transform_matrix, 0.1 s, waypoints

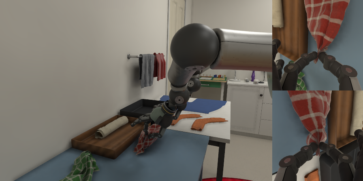R 578 -99 102, 57 11 -82, 82 0 57, 0, tips 0 -9 146, 23 78 145, 0 9 148, -23 89 140. L 580 143 103, 57 -10 -82, -82 -1 -57, 0, tips 0 11 146, 23 -78 145, 0 -7 148, -23 -77 145. Camera 283 869 448, 43 -88 -19, -90 -44 0
right matrix: -0.060 0.820 0.569 0.578 0.994 0.000 0.105 -0.099 0.087 0.572 -0.816 0.102; gripper: 0.000; thumb: 0.000 -0.009 0.146; index: 0.023 0.078 0.145; middle: 0.000 0.009 0.148; ring: -0.023 0.089 0.140
left matrix: -0.053 -0.821 0.568 0.580 -0.995 -0.005 -0.100 0.143 0.085 -0.571 -0.817 0.103; gripper: 0.000; thumb: 0.000 0.011 0.146; index: 0.023 -0.078 0.145; middle: 0.000 -0.007 0.148; ring: -0.023 -0.077 0.145

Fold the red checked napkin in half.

right matrix: -0.045 0.850 0.525 0.566 0.996 -0.003 0.090 -0.098 0.078 0.527 -0.846 0.092; thumb: 0.000 0.004 0.139; middle: 0.000 -0.012 0.138; ring: -0.023 0.089 0.139
left matrix: -0.039 -0.850 0.526 0.568 -0.996 -0.008 -0.086 0.144 0.078 -0.527 -0.846 0.093; thumb: 0.000 -0.003 0.140; middle: 0.000 0.013 0.138
